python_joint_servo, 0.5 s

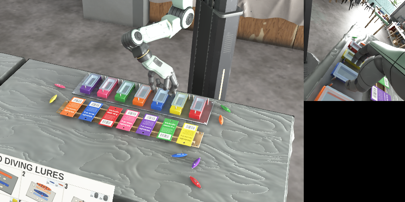R joints -28 -7 108 39 -110 -99, 261 228 71, -2 2 -100, -74 67 3, 60, tips 19 17 148, 31 95 150, 8 96 150, -13 49 79. Torso joints 785. Base. Camera 875 1496 1113, -32 -72 -62, -92 39 2
arm.servo_j([-0.493, -0.125, 1.880, 0.677, -1.926, -1.721])
arm.gripper.move(0.060)
arm.move_thumb(0.019, 0.017, 0.148)
arm.move_index(0.031, 0.095, 0.150)
arm.move_middle(0.008, 0.096, 0.150)
arm.move_ring(-0.013, 0.049, 0.079)
torso.move(0.785)
base.move(0.000, 0.000, 0.000)

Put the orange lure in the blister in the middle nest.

arm.servo_j([-0.494, -0.122, 1.895, 0.681, -1.942, -1.708])
arm.gripper.move(0.064)
arm.move_thumb(0.019, 0.010, 0.150)
arm.move_index(0.028, 0.104, 0.152)
arm.move_middle(0.007, 0.083, 0.144)
arm.move_ring(-0.013, 0.049, 0.080)
